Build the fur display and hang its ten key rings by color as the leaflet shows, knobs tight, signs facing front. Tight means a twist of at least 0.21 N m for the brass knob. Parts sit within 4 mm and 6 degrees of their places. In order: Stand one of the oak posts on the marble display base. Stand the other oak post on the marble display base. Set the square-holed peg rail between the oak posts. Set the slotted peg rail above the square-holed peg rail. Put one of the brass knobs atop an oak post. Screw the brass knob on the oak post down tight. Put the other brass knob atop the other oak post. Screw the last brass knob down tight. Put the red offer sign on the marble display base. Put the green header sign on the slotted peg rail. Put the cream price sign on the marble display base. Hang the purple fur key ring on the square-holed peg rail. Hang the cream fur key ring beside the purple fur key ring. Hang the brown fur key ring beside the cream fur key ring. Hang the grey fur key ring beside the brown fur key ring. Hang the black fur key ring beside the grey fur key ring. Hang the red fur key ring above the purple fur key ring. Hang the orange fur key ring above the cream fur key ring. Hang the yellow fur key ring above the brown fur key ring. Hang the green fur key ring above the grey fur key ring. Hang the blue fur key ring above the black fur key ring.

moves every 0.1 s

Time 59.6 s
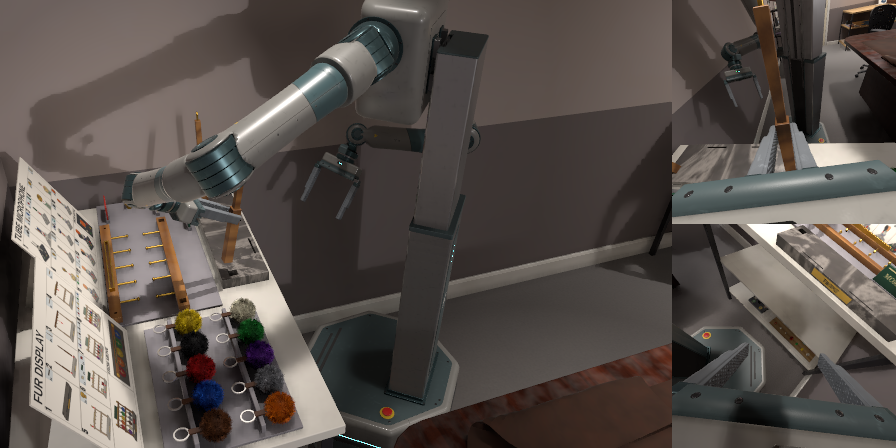C533 R498755664459580456416486552128e610695691 L445710577574551544548506412023e451631501

L519518484514517505500
L512520491510513505500
L506515496
L503508498
L502503499501502501500
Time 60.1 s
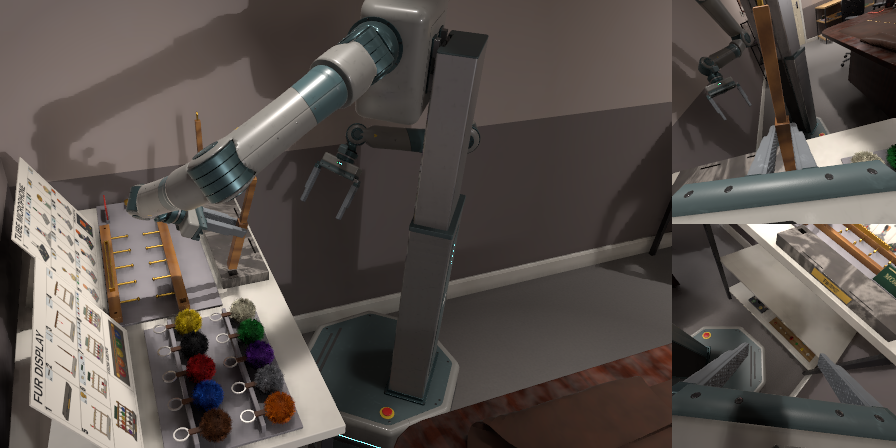C533 R498755664459580456416486552128e610695691 L449716573578550539535518408023e451635502

hold
hold
hold
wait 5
L501502501
L501506501
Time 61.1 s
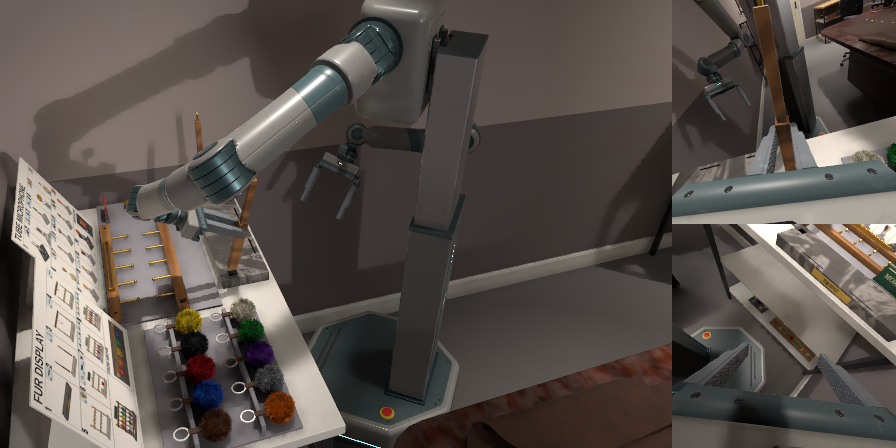C533 R498755664459580456416486552128e610695691 L449716573578550538534518408023e451635503

L501511502500499500500
L502512502
L504509502
L506504501
L506501499
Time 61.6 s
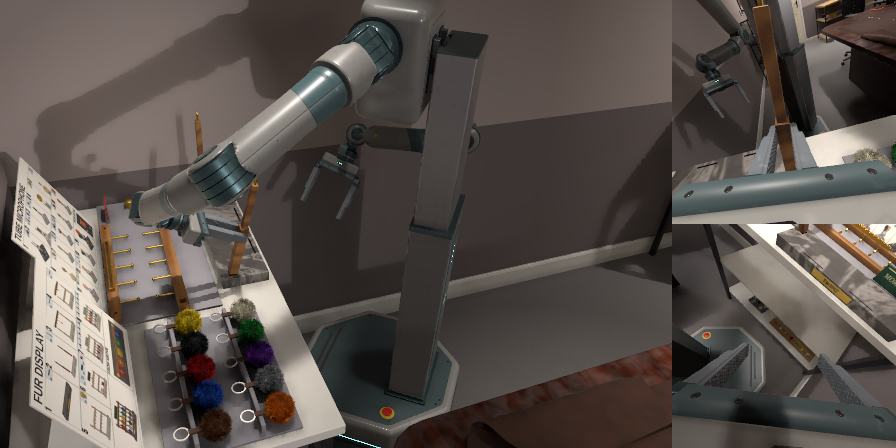C533 R498755664459580456416486552128e610695691 L449720574577550539535518408023e451638504

L504500498499500499500
L497500501496500493500e489507514
L488500505494500487500
L484500509493500483500
L484501509493501484500
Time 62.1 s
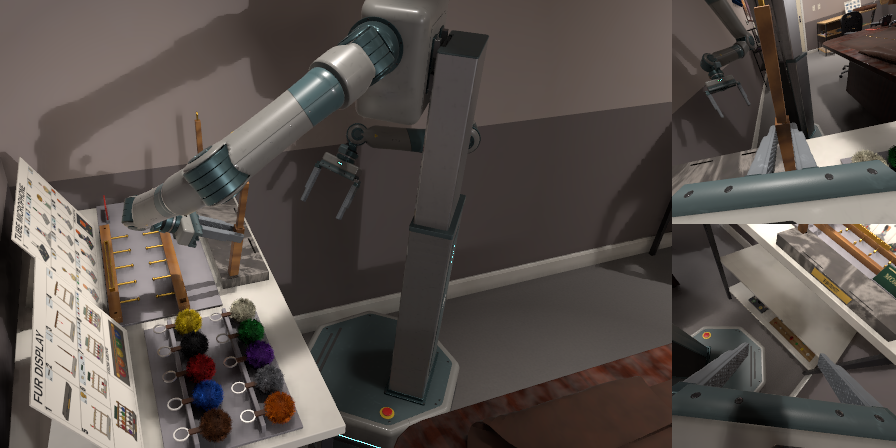C533 R498755664459580456416486552128e610695691 L447721574582544537536511408023e447641509

L490500507495501489500
hold
L500499501499500498500
hold
hold
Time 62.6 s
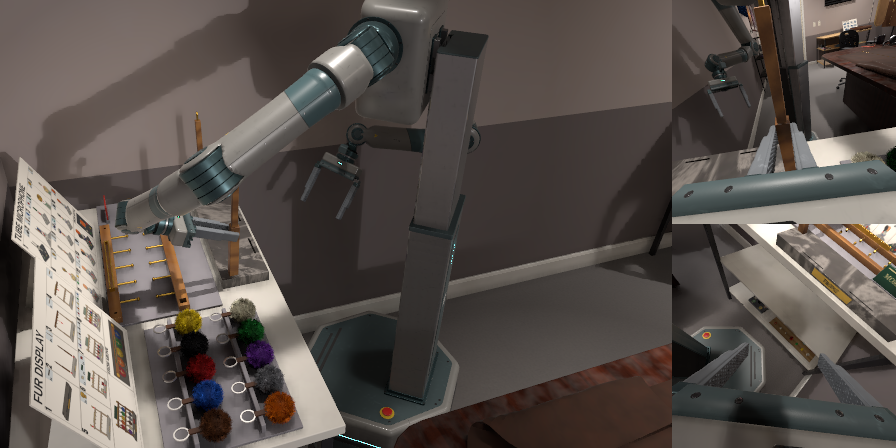C533 R498755664459580456416486552128e610695691 L444721576586538535537504407023e443644515

hold
L498502502498500497500
L494506504497500495500
L494509504
L496511503
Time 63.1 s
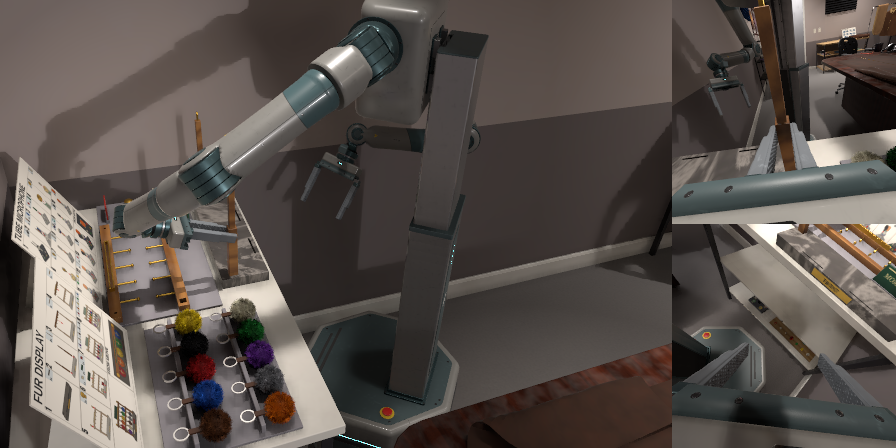C533 R498755664459580456416486552128e610695691 L442723576587535535537501407023e442647519

hold
L500504501
hold
hold
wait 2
L500500501500500500517
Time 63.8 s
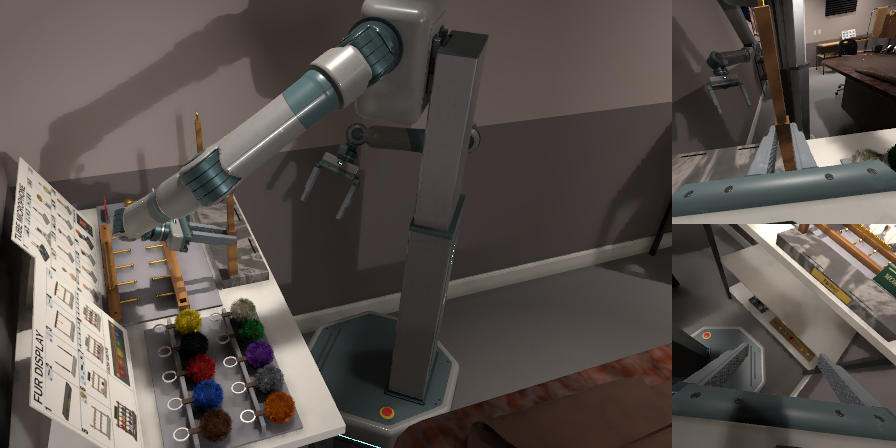C533 R498755664459580456416486552128e610695691 L442725577587534535537500407023e441649522

hold
hold
hold
L501498500
L495494497
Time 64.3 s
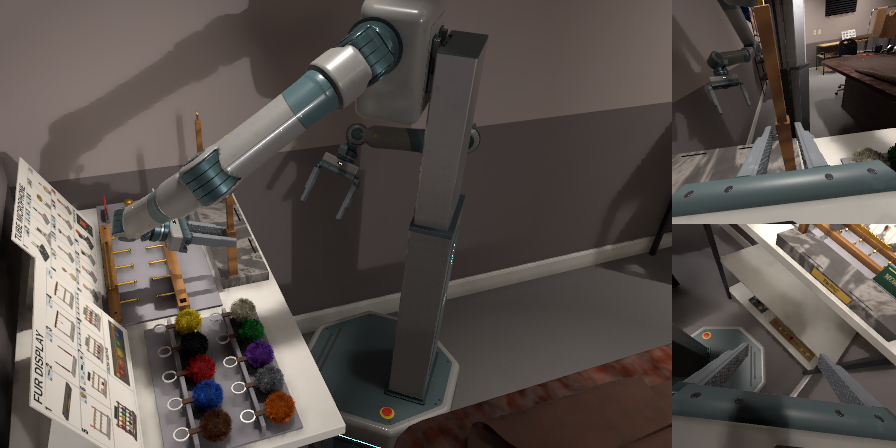C533 R498755664459580456416486552128e610695691 L441725577587534535537500407040e441649522

L487490495
L476483491
L469480489499500501500
L472485487497502504500e487486508
L481496486493505509500
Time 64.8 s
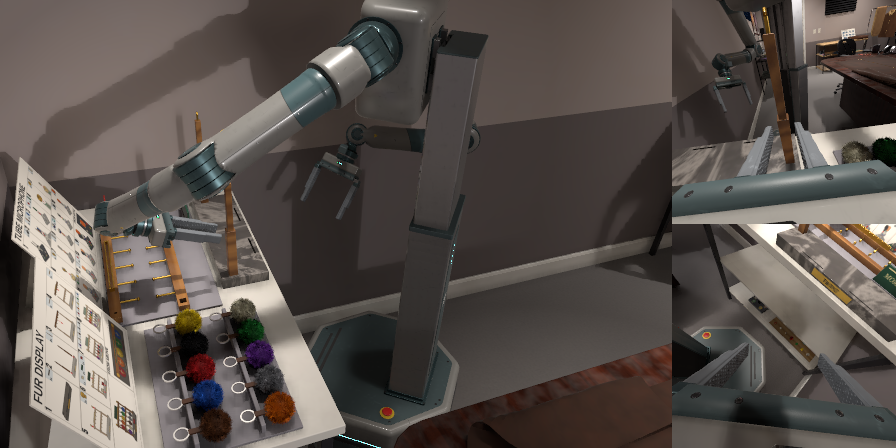C533 R498755664459580456416486552128e610695691 L432720573587536534536499407040e438647524

L487511483487507518500
L487524480482508526500
L482534479479505534500
L473539481479503539500
L463540485482499542500
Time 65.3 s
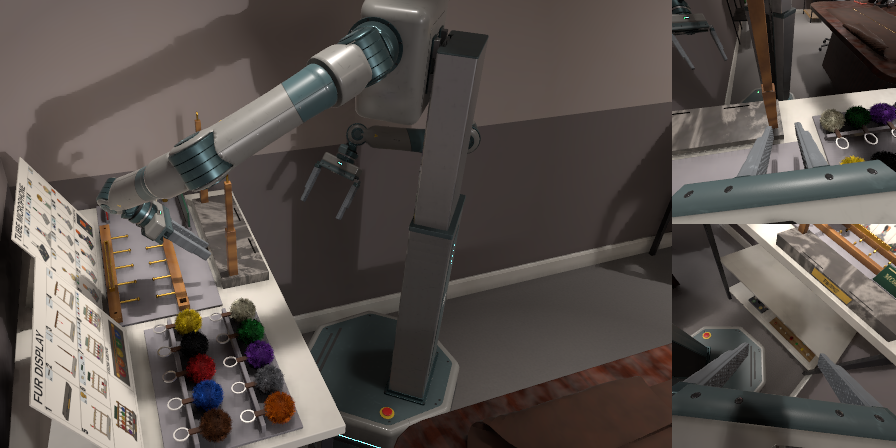C533 R498755664459580456416486552128e610695691 L424731565568572513532487406040e438638517

L453537490486496544500
L443531494490493545500e512483477
L435524498493491546500
L428514502498490546500
L424505506502490546500
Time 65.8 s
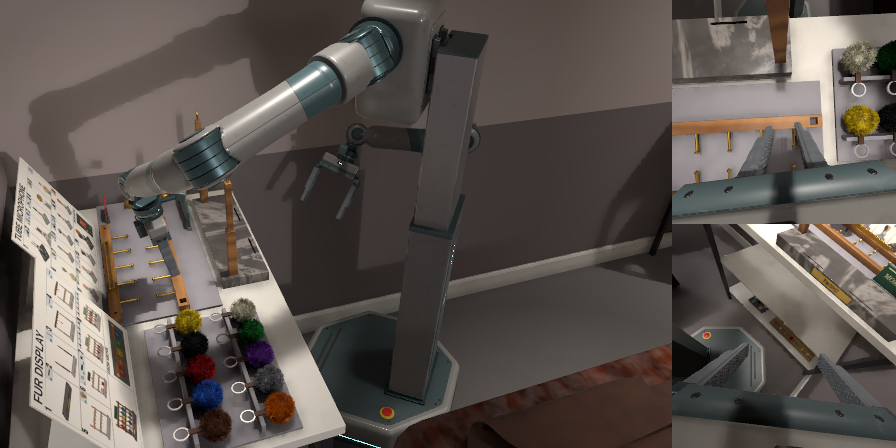C533 R498755664459580456416486552128e610695691 L401742562514599506546499411040e443632509

L422494511506491545500
L423484515509492544500
L427475520512495542500
L432467525514497540500
L440460530516501538500
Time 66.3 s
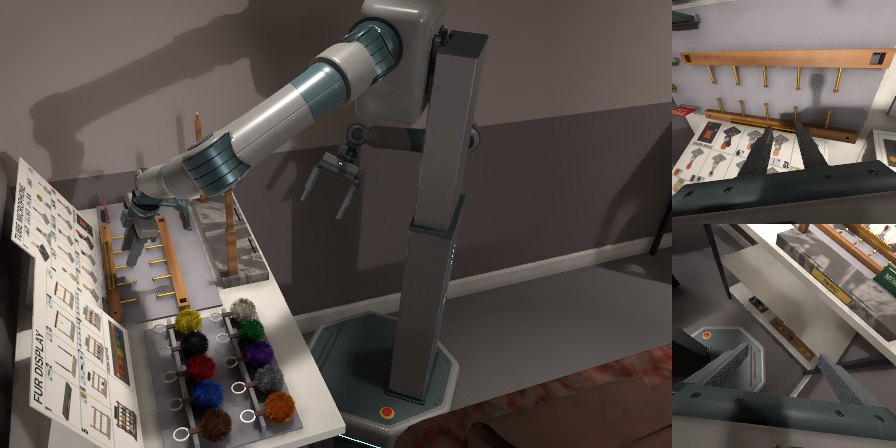C533 R498755664459580456416486552128e610695691 L373737567462591515545532417040e448632504

L448455534517505536500
L458452540518509534500
L469450545519514532500
L483450552519519529500
L497453557518525526500
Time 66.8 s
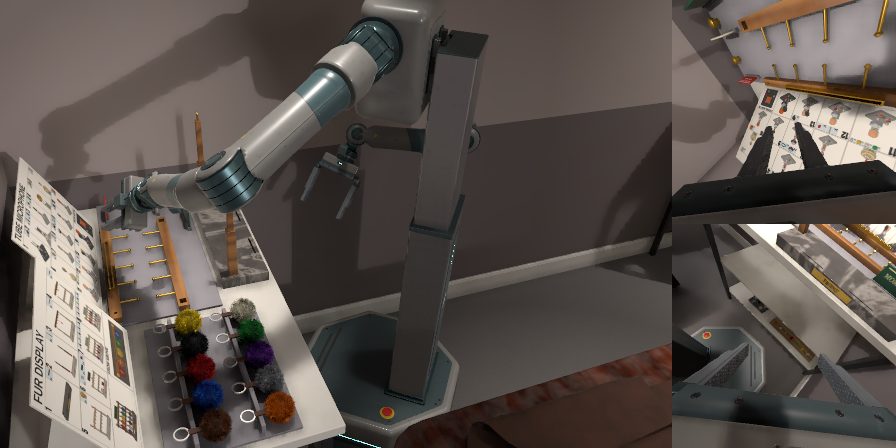C533 R498755664459580456416486552128e610695691 L356717586430556544508568427040e455639501

L516460562515531522500
L534470565511536519500
L551485563506540514500
L564500560500543509500
L573516551494544505500
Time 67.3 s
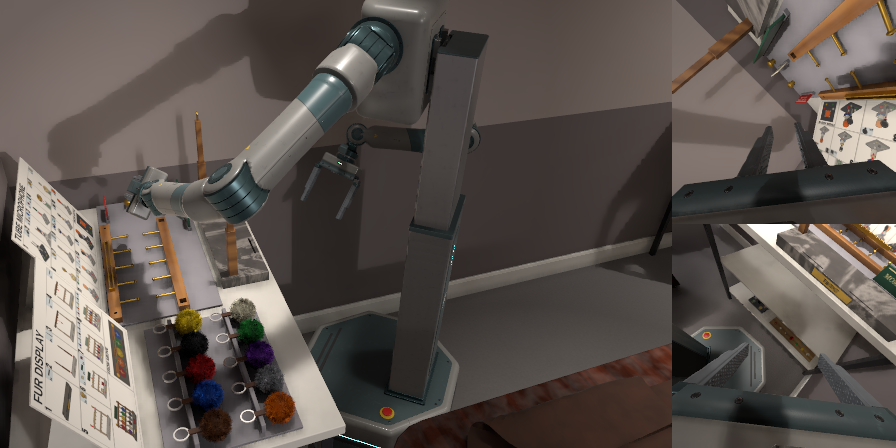C533 R498755664459580456416486552128e610695691 L371709611453537580460572443040e457646503

L577530540487544502500
L575542525480542500500
L570550511475540499500
L560554498470536499500
L549556486466533500500
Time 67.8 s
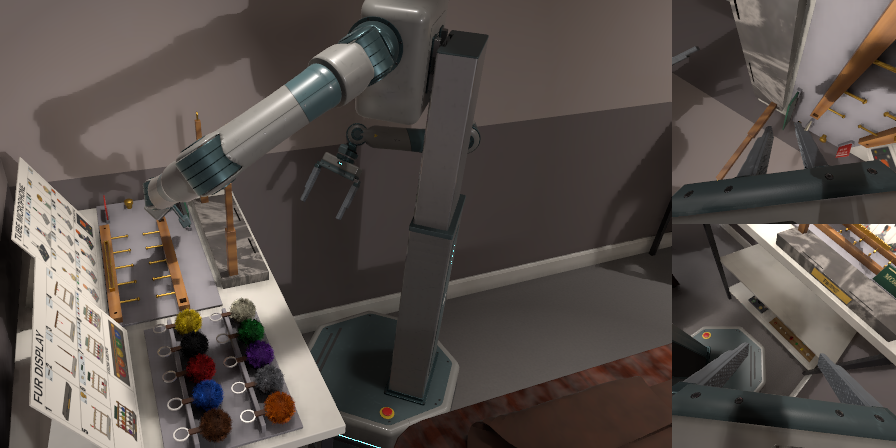C533 R498755664459580456416486552128e610695691 L399726619499560580432558456040e443636510

L533553476462529503500
L518549468460526505500
L501541463458523508500e453459561
L486532460458520511500e461467559
L471521462459517514500e470479554
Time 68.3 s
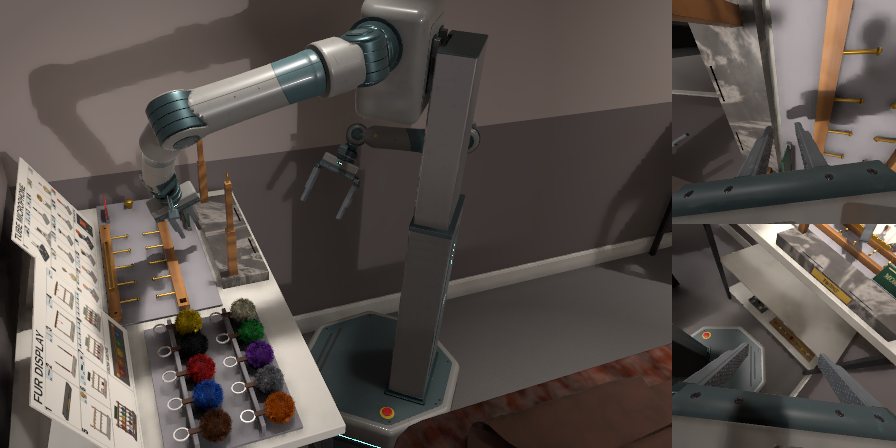C533 R498755664459580456416486552128e610695690 L405743609514590542415533458040e426622530

L462512466461513517500e478490547
L461504474468509516500e486498535
L466498483477505513500e491505526
L478496491486503509500e495505516
L489497496
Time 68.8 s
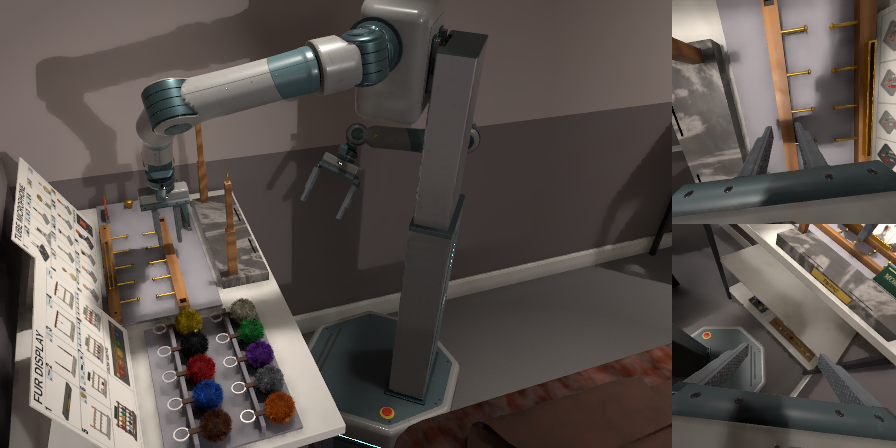C533 R498755664459580456416486552128e610695690 L392746599500600501407501463040e420620542

hold
hold
hold
hold
hold
L500506500e502511500
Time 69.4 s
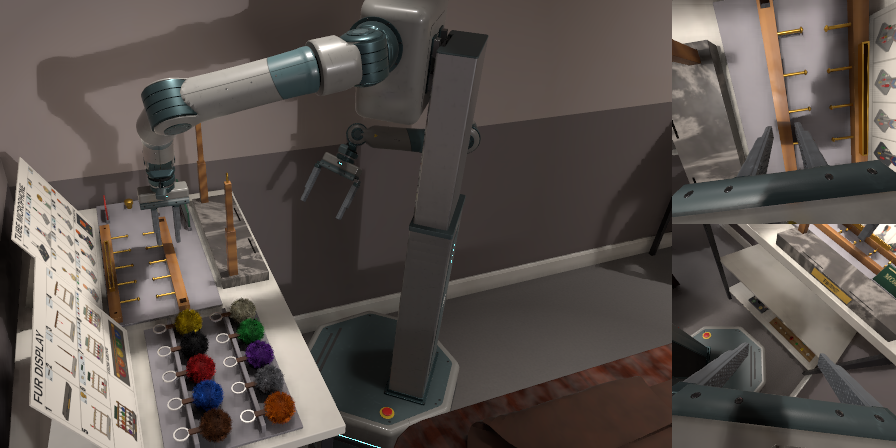C533 R498755664459580456416486552128e610695690 L392746598499600500407499464040e420620543

L499514500e504520500
L499525499e505526503
L499530499
L500528500
L501522500
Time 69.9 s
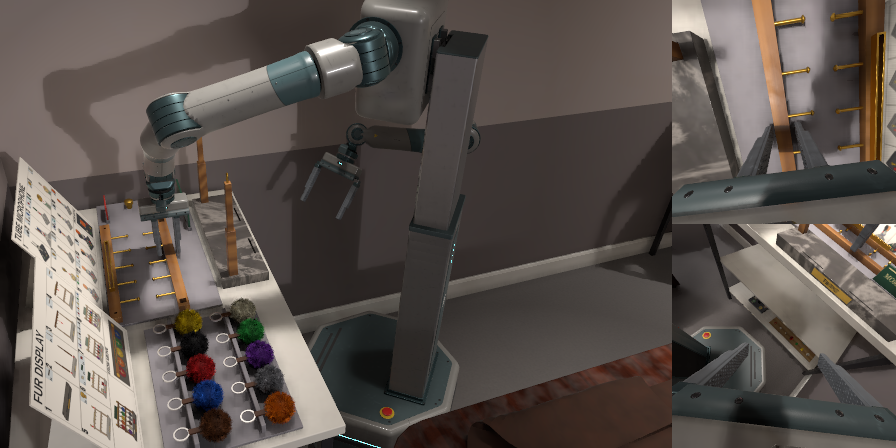C533 R498755664459580456416486552128e610695690 L391756598499600500407499464040e421629544

L501513501
hold
hold
L501500500
hold
hold
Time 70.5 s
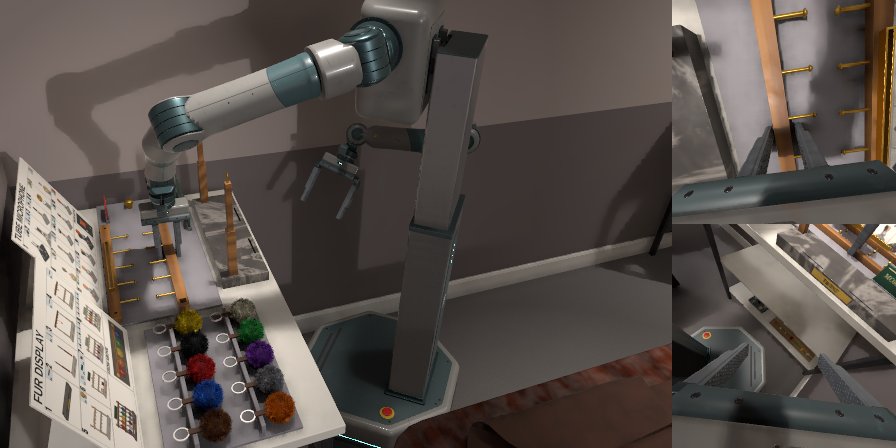C533 R498755664459580456416486552128e610695690 L391759598499600500407499464040e421631546

L501499500500500500460
hold
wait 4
L501497501
L501491501
L501482501
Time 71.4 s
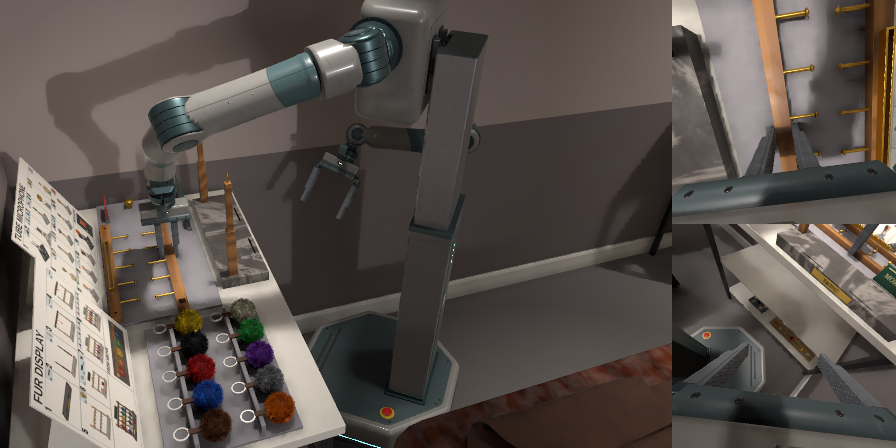C533 R498755664459580456416486552128e610695690 L391758598499600500407499464028e421631545

L501470500499503500500
L501459500499507500500
L502445501499518501500
L502432501498529502500e497454483
L503425503498538502500e498449483
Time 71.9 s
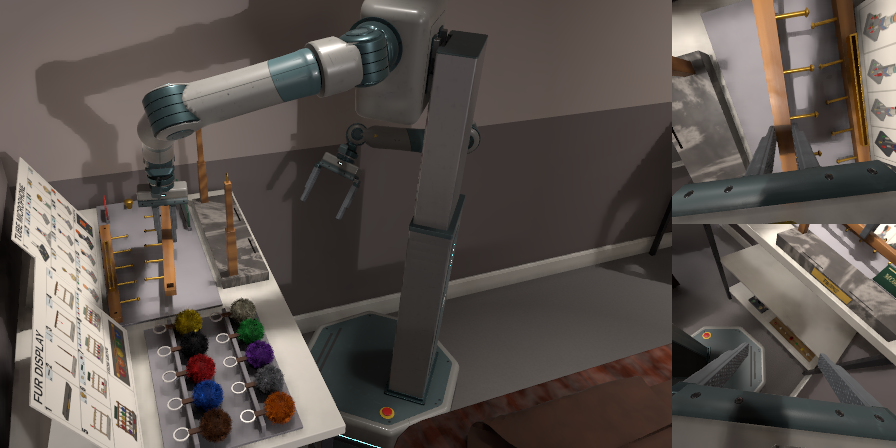C533 R498755664459580456416486552128e610695690 L391742598498600499402497479028e421620540

L504424502497543502500e499449486
L505427502496545502500e501451487
L504430502495545502500
L504433502495546502500
L504436503495546501500
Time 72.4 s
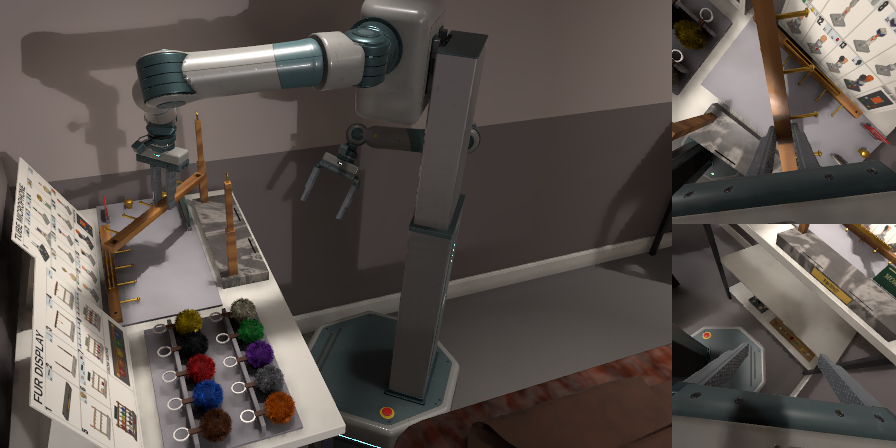C533 R498755664459580456416486552128e610696691 L392714599493600497408494538028e421601534

L504438503494546501500
L504439503494546501500e505463496
L504440502493546501500e506463496
L504440502493545501500e507464496
L504441503493545501500e507467498
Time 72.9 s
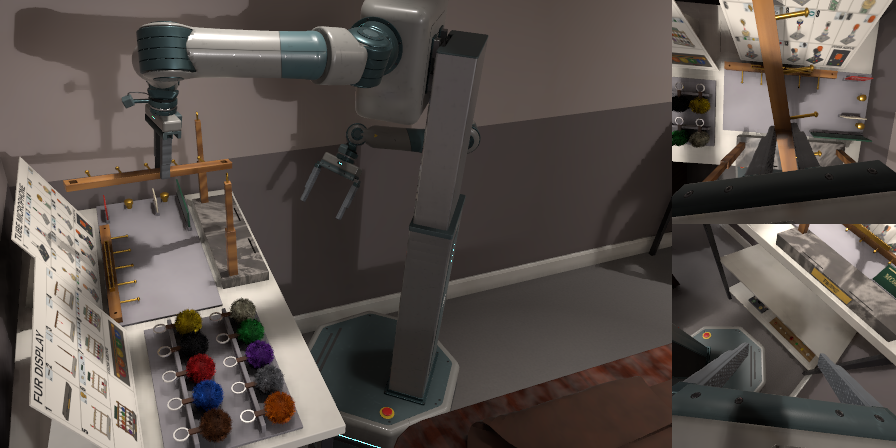C533 R498755664459580456416486552128e610695691 L393691600489599495449498586028e424587530

L504441503492545501500e508467497
L505441504492546501500e508468499
L505441504491546501500e509467499
L506440504491545501500e510468499
L506440505491544501500e510469500
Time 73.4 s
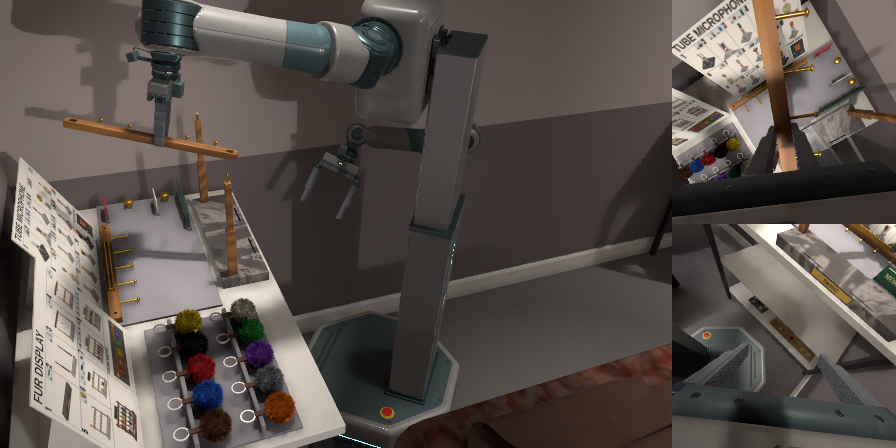C533 R498755664459580456416486552128e610695691 L394668601484599493509508599028e428574529

L508443506491542500500e509471501
L509449507491538500500e508473503
L512467509492532500500
L516488512493527500500
L520515515493529500500
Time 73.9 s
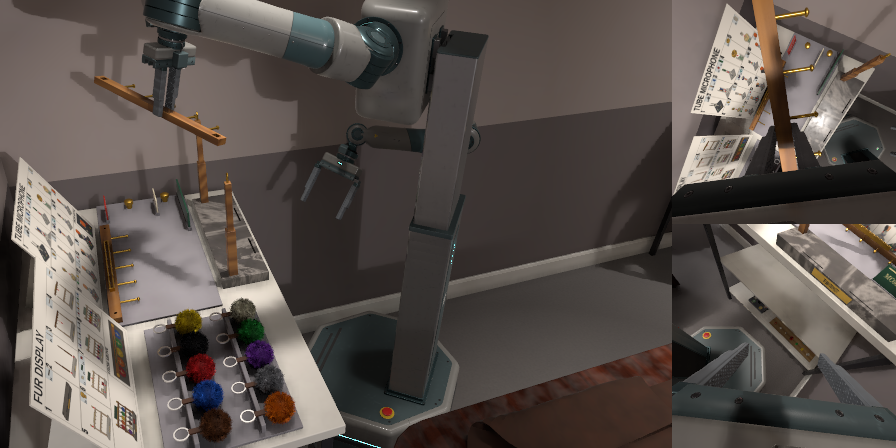C533 R498755664459580456416486552128e610695690 L398651604481598491556518581028e430565530

L523537517492533500500
L530548519491537499500e482516527
L535548520491536499500e481516531
L536536518493529499500e485510529
L532524514495520500500
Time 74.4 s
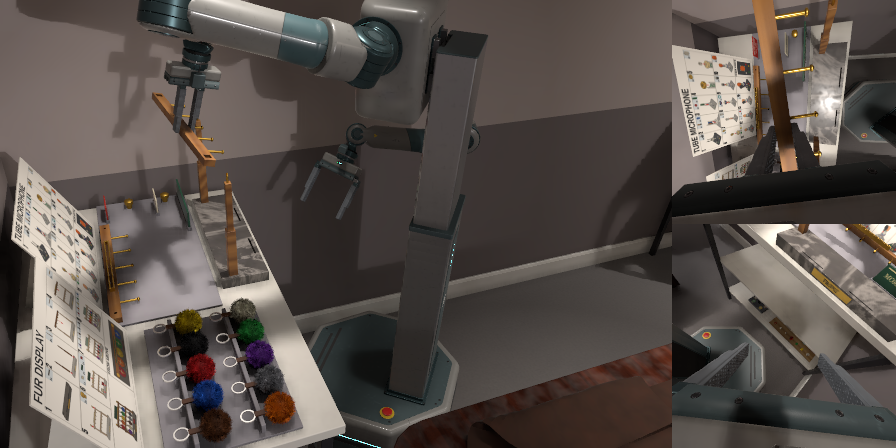C533 R498755664459580456416486552128e610695690 L407666610477597490584525549028e424569540

L522511509497511500500
L512504505499506500500
hold
hold
hold
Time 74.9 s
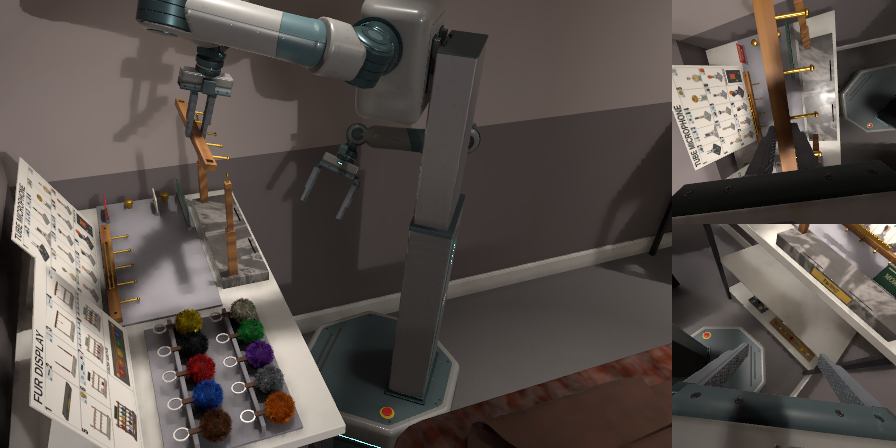C533 R498755664459580456416486552128e610695690 L413671613476597490590526535028e422570544

hold
hold
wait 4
L508500502
L515501505
L523503508
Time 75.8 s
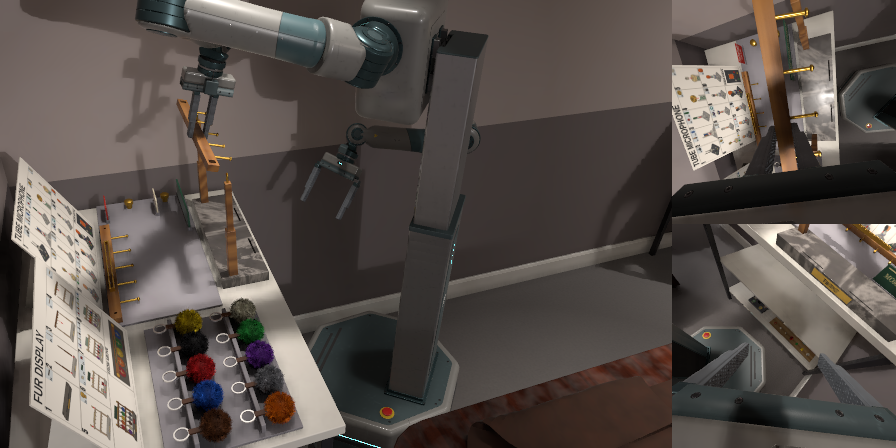C533 R498755664459580456416486552128e610695690 L415671614476597490590526536028e422570544

L528505510
L528506510
L525508509
L517512506
L510517503
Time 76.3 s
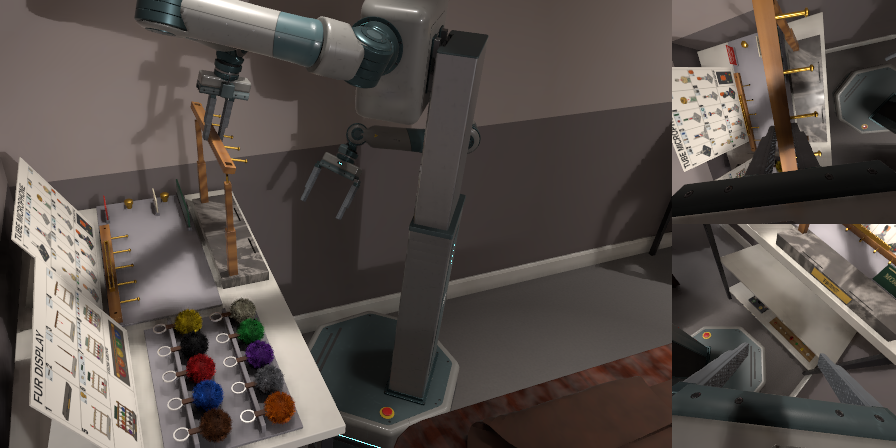C533 R498755664459580456416486552128e610695690 L424674617476597490590526536028e420572551

L505519501e495511508
L503518500501500500500
L502515500
L502512500
L501510500
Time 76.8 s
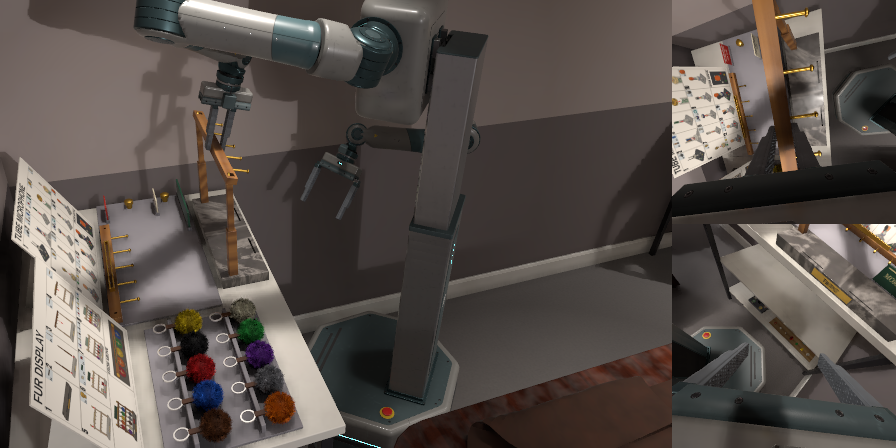C533 R498755664459580456416486552128e610695690 L425682618476597490590526536028e418576553

L501508500500500499500
L501507500502500495500
L500504500504500490500
L500504499506500486500
L499505499506500485500
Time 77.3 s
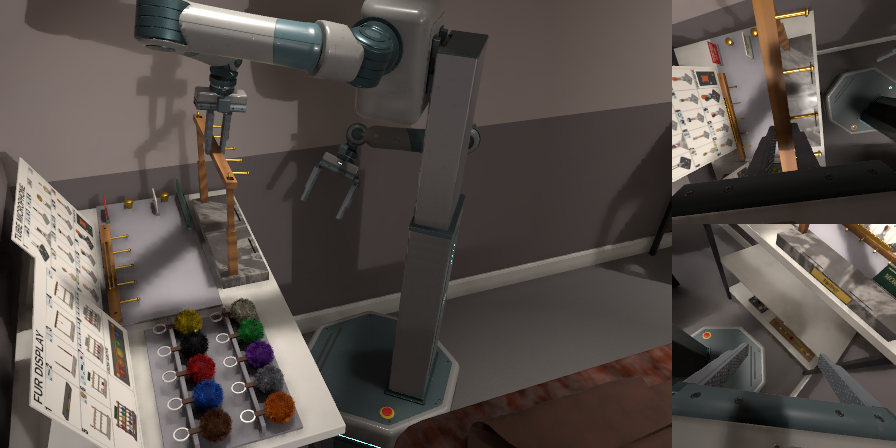C533 R498755664459580456416486552128e610695690 L425684617487599494592514536028e418579548

L499505499506500486500
L499503499505500488500
L500501500
L500499501502500496500
L501499501
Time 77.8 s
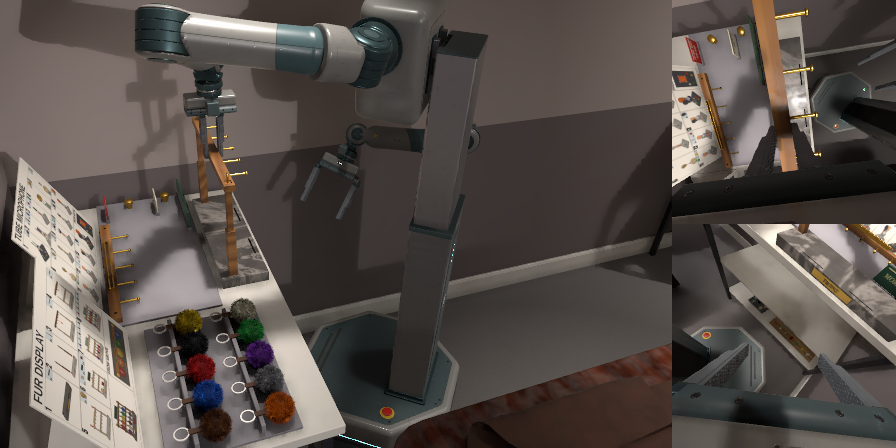C533 R498755664459580456416486552128e610695690 L424686617500600500593500536028e420583541

hold
hold
hold
L502506500
L502516500
L502529500e495517507
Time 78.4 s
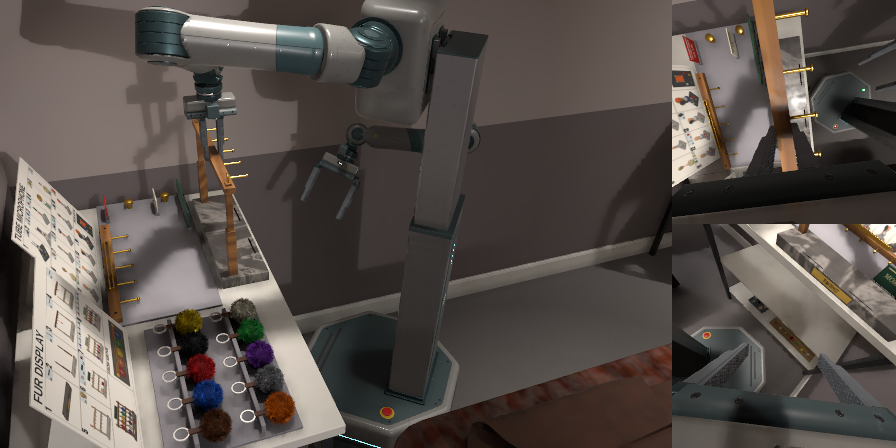C533 R498755664459580456416486552128e610695690 L424689617500600500593500537028e420584541

L501538501e493522510
L501544501e493528511
L501547501e493530513
L501547500
L502543500
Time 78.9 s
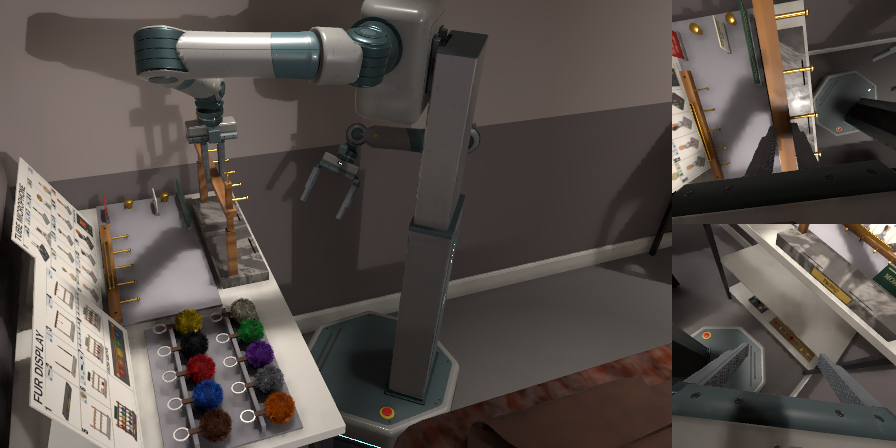C533 R498755664459580456416486552128e610695690 L424707617500600499593500537028e417594545

L502534500
L502525500
L501517500
L501513500
hold
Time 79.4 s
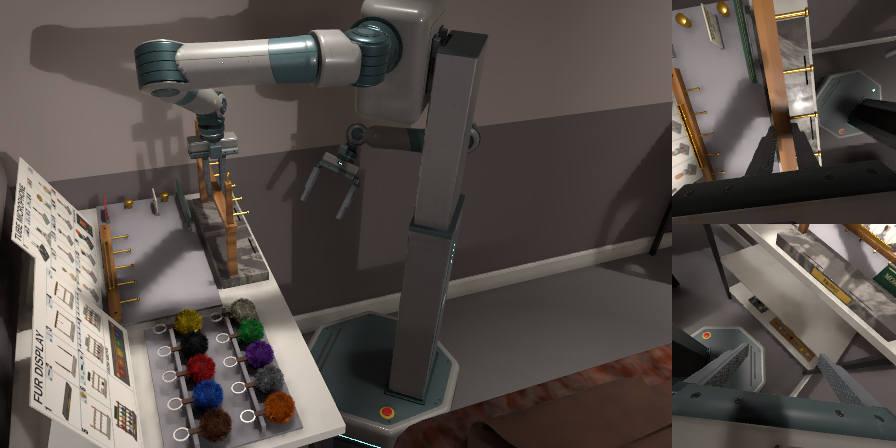C533 R498755664459580456416486552128e610695690 L424716617500600500593500537028e416602547

hold
hold
hold
L502500500500500500514
hold
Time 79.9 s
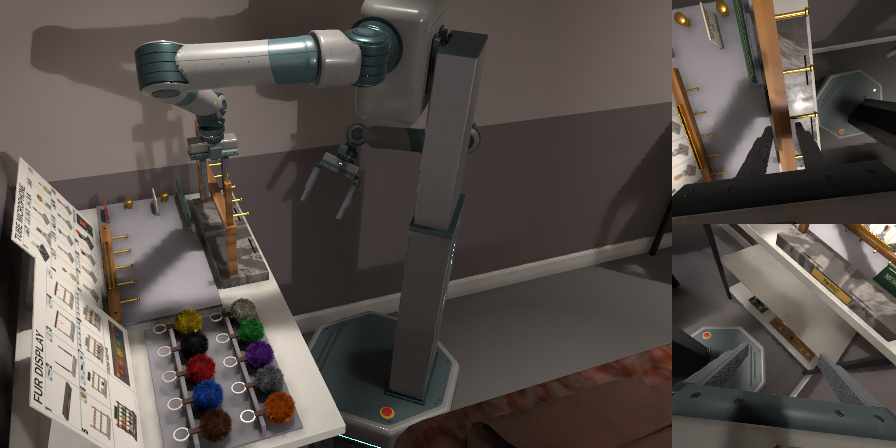C533 R498755664459580456416486552128e610695690 L424717617500600500593500537042e416603548

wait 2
L501498500
L501490500
L501479500
L501462501
L501446501e504462490
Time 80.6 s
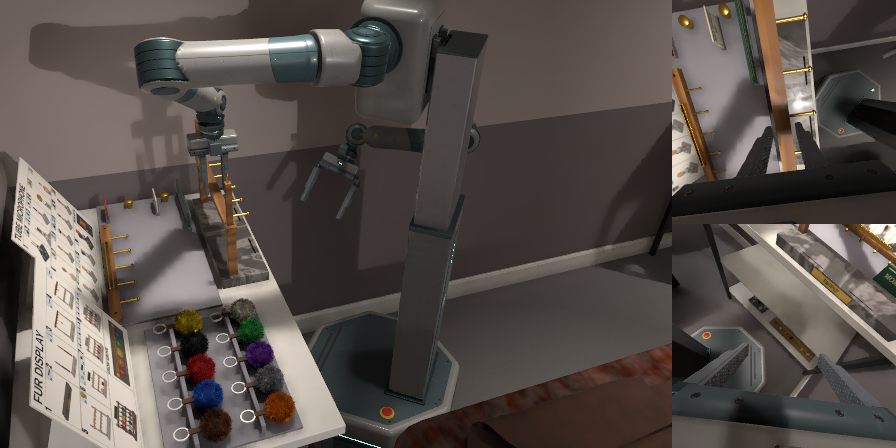C533 R498755664459580456416486552128e610695691 L424713617500600500593500537042e417600546

L501430501e507453489
L501419500e511447485
L502414500e514447484
L502411500e516448484
L503410500e518448485
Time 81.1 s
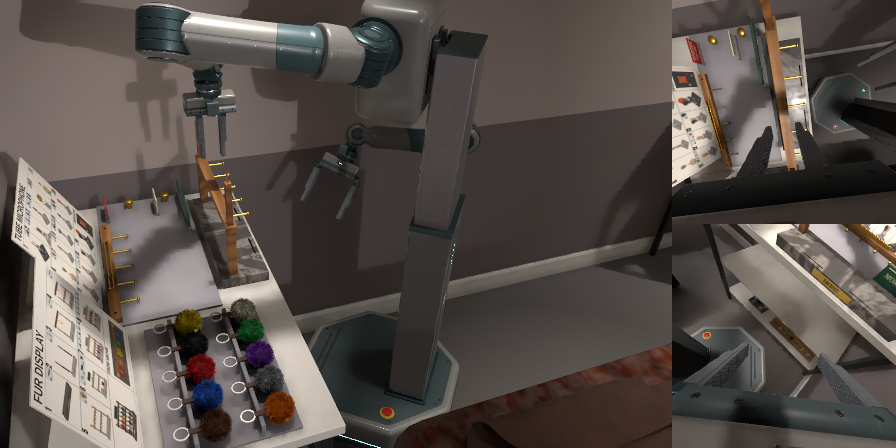C533 R498755664459580456416486552128e610696691 L424683617500600500593500537042e421580540

L502410500e520449486
L502412500
L502417500
L502432500
L502450501e511477497
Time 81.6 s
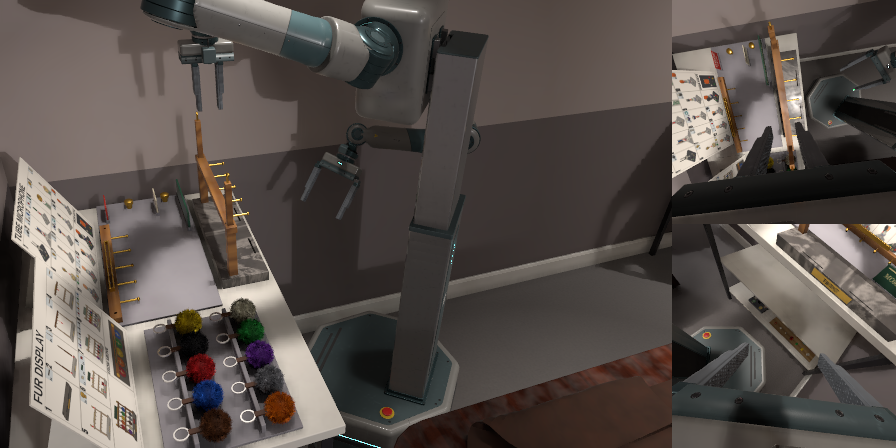C533 R498755664459580456416486552128e610695691 L424650617500600500593500537042e429563535

L502471501e507484499
Le503491501
hold
L501498500
hold
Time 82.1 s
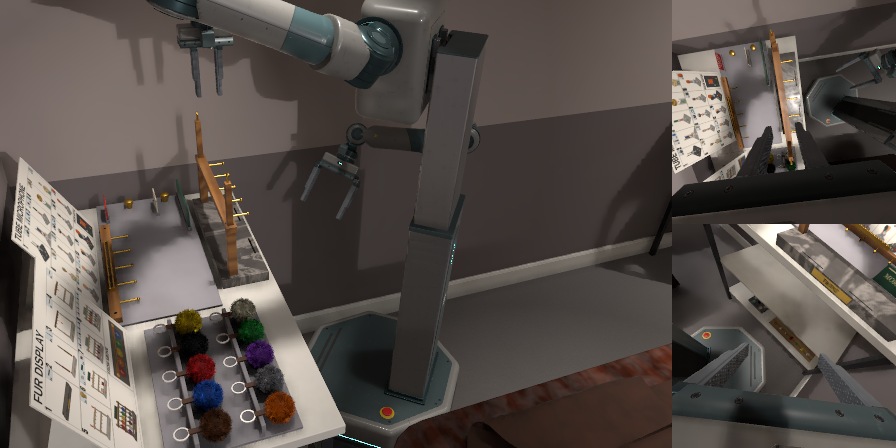C533 R498755664459580456416486552128e610695691 L424643617500600500593500536042e431559535

hold
B501500501
B508500510
B519500525
B527501536
B525501534
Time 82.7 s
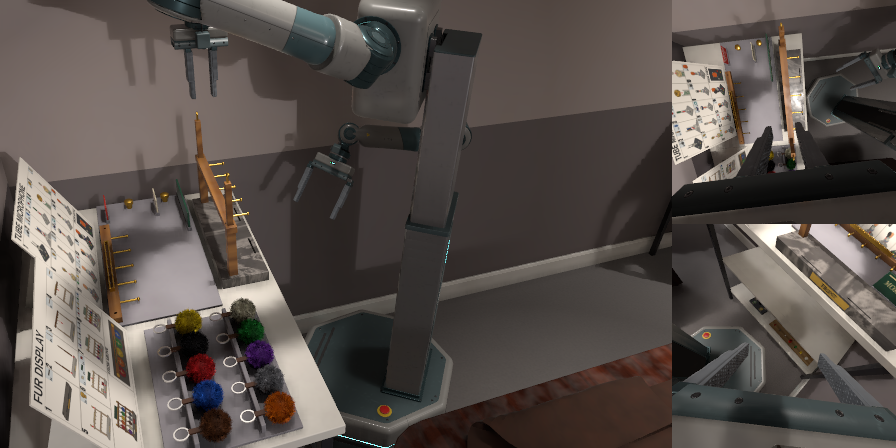C533 R490755662462580454413486547128e600695696 L420642611500600500591500542042e430559529

B515500520
hold
hold
hold
hold
